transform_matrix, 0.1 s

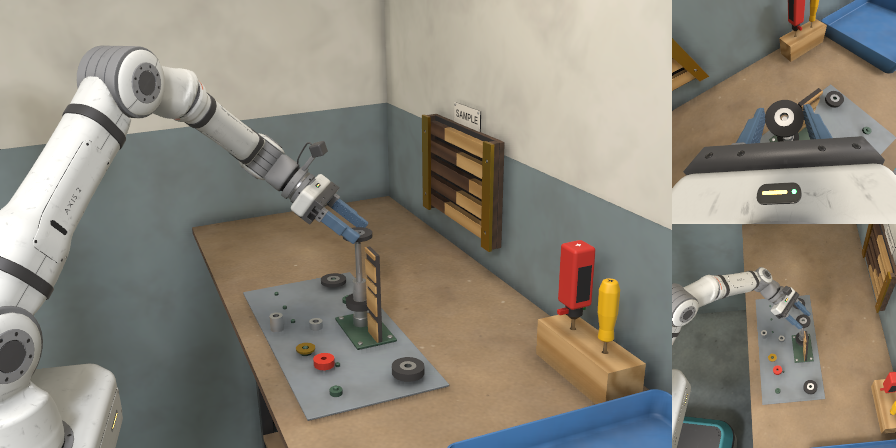R 586 427 1029, 73 -31 -61, -39 -92 0, 55. Base. Camera 424 -828 1520, 9 93 -35, 99 -12 -5
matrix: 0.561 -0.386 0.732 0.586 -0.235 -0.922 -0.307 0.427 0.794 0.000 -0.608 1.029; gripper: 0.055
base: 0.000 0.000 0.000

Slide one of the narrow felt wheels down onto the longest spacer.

matrix: 0.562 -0.386 0.732 0.585 -0.234 -0.922 -0.307 0.427 0.794 0.001 -0.608 1.017; gripper: 0.045
